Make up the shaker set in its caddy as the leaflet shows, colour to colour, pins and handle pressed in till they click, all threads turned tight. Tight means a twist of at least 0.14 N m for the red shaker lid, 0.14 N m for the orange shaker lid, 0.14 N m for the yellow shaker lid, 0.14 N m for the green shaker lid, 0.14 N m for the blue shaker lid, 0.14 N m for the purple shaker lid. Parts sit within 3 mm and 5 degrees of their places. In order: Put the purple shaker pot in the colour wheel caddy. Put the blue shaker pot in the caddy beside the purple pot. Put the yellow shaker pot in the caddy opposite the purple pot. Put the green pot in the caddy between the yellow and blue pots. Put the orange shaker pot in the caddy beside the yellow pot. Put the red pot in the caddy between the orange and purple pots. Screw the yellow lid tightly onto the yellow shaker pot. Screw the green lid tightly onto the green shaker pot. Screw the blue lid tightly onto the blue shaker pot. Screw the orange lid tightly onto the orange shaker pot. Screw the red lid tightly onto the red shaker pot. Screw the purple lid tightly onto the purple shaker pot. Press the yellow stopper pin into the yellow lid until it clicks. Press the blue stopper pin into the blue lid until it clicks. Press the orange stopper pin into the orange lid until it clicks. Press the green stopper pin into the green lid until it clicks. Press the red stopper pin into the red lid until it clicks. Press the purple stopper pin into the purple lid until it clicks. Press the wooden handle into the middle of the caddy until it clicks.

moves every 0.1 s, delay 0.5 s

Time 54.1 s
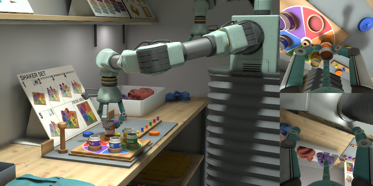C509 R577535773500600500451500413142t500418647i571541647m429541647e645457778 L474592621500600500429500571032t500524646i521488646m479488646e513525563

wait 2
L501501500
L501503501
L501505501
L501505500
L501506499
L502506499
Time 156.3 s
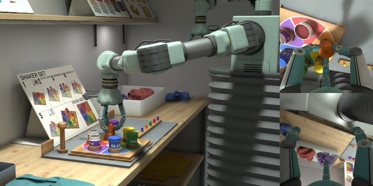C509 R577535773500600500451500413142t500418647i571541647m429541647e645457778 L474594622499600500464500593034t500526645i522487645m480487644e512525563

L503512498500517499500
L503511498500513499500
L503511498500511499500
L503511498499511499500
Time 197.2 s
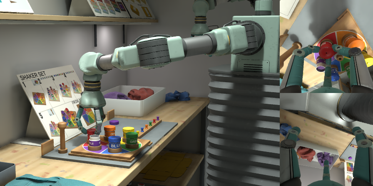C509 R577535774500600500450500413142t500418647i571541647m429541647e645457778 L459594609499600501558500582034t500525646i518483644m475494645e512521563

L498510496499512500500
L498509496499511500500
L499500498500499500500
hold
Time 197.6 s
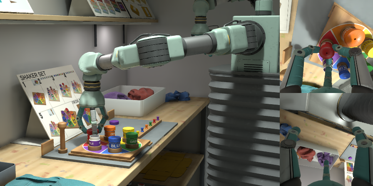C509 R578535774500600500451500413142t500418647i571541647m429541647e645457778 L459594609499600501581500558035t500526646i517484644m475495645e512520564

L499501498
hold
hold
L501500499500499501500t500479491i480515488m526511487
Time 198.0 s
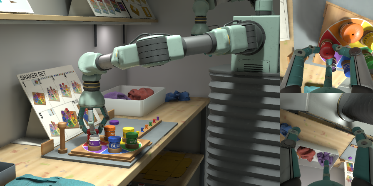C509 R577535774500600500451500413142t500418647i571541647m429541647e645457778 L459594609499600501589500546035t500526646i516484644m474496645e511520564

L501499499500498501500t500493498i492506497m510503497
L502499499t500501500i501500500m499500500
Lt500502500i501499500m499499500
L502499499t500503500i502499500m498499500
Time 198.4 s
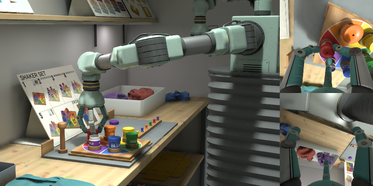C509 R577535773500600500451500413142t500418647i571541647m429541647e645457778 L459594609500600502586499551035t500526646i518484644m475495645e512520563

L502497499t500503500i503498500m497498500
L502489501500499500500t500506500i508498501m495493501
L502482504500497500500t500504500i508499501m497491501
L503476516500488500500i507500501m499492501
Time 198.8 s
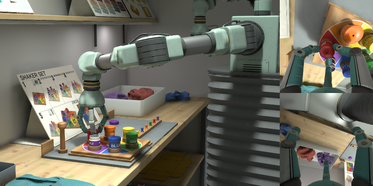C509 R577535773500600500451500413142t500418647i571541647m429541647e645457778 L459594609499600502585500552038t500528646i519484645m473495646e512520563

L506477530500477500500i504501501m500495500
L508483550500462500500m500497500
L511491564500450500500m500498500
L512500573500441499500i501500500
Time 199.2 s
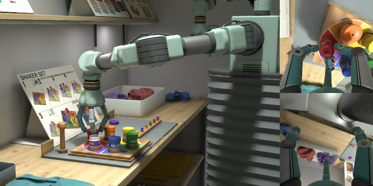C509 R577535773500600500451500413142t500418647i571541647m429541647e645457778 L459592609499600502585500552048t500534646i524482645m470490646e512519562

L513505576500437499500
L513509575500436500500
L513510575500436501500
L513511574500436501500
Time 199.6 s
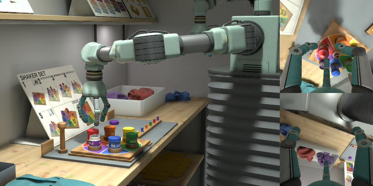C509 R577535773500600500450500413142t500418647i571541647m429541647e645457778 L461586620499600501566500575053t500535646i530482646m469484646e510517566

L513511574500436500500
L513511574501436500500
L513511573501437500500
L512511569500437501500
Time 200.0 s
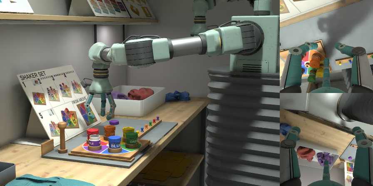C509 R577535773500600500451500413142t500418647i571541647m429541647e645457778 L464588646499600500499500600054t500535646i530482646m470483646e503522583

L511510562500437501500
L509507550500438501500e511506556
L507505537501442501500e510503543
L505502524501453501500e507500530
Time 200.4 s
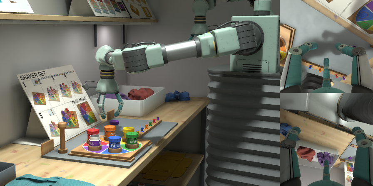C509 R577535773500600500451500413142t500418647i571541647m429541647e645457778 L468592672499600499430500572054t500535646i530482646m470483646e500529606

L503501514501467500500e506501520
L502500505500482500500e503499513
L501499501500492500500
hold
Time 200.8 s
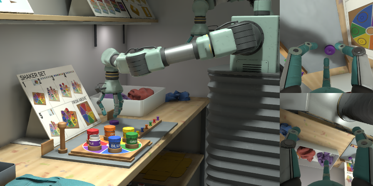C509 R577535774500600500451500413142t500418647i571541647m429541647e645457778 L472596693500600498400500506054t500535646i530482646m470483646e503534628

hold
hold
hold
hold
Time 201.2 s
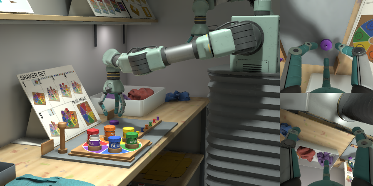C509 R577535774500600500451500413142t500418647i571541647m429541647e645457778 L473596698500600499405500468054t500535646i530482646m470483646e505534636

L500499497
L500499496
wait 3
L501506499
L502513500
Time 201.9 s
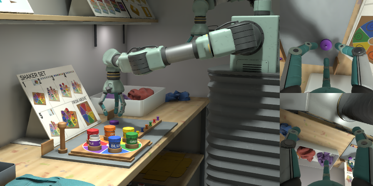C509 R577535774500600500451500413142t500418647i571541647m429541647e645457778 L473596698500600499405500467054t500535646i530482646m470483646e505534636

L502520500501500500500
L502521499
L501517499
L501512499
L501505499
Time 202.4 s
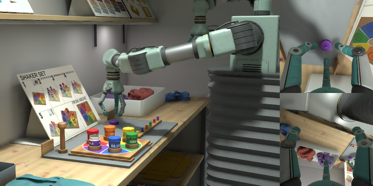C509 R577535774500600500451500413142t500418647i571541647m429541647e645457778 L472597698500600499405500467054t500535646i530482646m470483646e505534635

hold
hold
hold
Lt500492500i493504500m507504500
